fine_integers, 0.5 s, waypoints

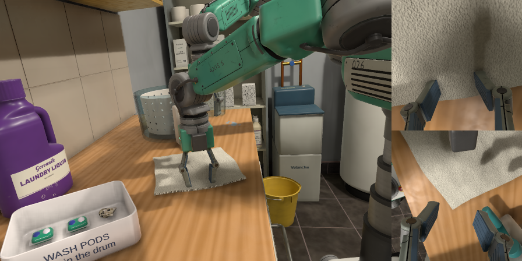R 552 -31 1040, -1 0 -100, 85 -53 0, 46. L 590 129 916, 0 0 -100, -99 -17 0, 46. Base. Camera 580 697 1215, 1 -95 -30, -100 1 -10
55150,-3091,104027,-27484,-15174,90,4646,59039,12881,91570,-23972,20290,-60,4570,0,0,0

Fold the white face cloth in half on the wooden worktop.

60914,-459,97361,-22139,-22304,-82,4652,59616,16809,91448,-23185,21142,55,4569,6,-8,1
